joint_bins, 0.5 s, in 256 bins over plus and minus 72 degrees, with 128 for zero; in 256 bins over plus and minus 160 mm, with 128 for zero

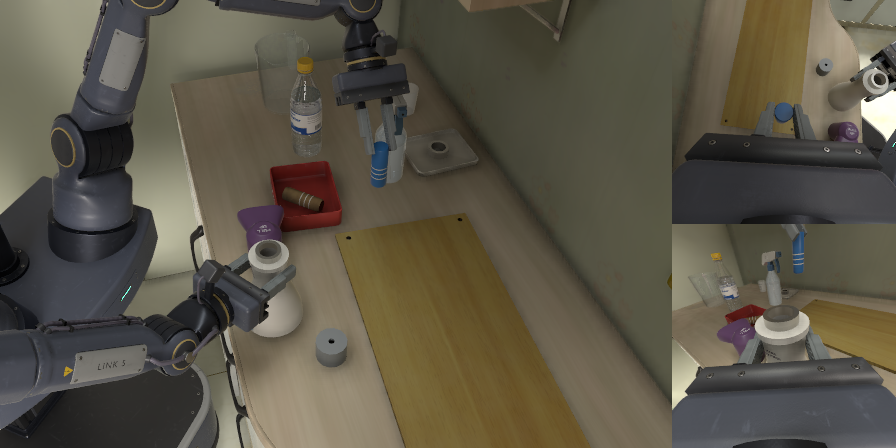R joints 15 49 35 114 -82 -30 13, 460 100 120, 25 96 -16, 97 -25 0, 53. L joints -16 25 -48 73 39 75 92, 559 306 237, 39 -48 -79, -78 -63 -1, 26. Torso joints 396. Base. Camera 801 -516 918, -25 66 -71, 93 37 2

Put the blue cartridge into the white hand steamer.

128 128 128 128 128 128 128 101 98 114 127 144 114 126 135 0 129 128 128 128
